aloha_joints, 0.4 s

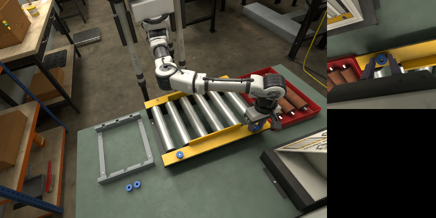R joints 15 92 -87 71 91 -94 -124, 823 220 113, -1 0 -100, 1 -100 0, 35. Torso joints 615. Base. Camera 1137 -170 768, -65 8 -76, 28 95 -15
[0.263, 1.611, -1.514, 1.246, 1.595, -1.642, -2.165, 0.32, 0.615, 0.000, 0.000, 0.000]

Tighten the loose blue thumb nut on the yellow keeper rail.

[0.260, 1.602, -1.504, 1.246, 1.580, -1.651, -2.758, 0.14, 0.616, 0.000, 0.000, 0.000]
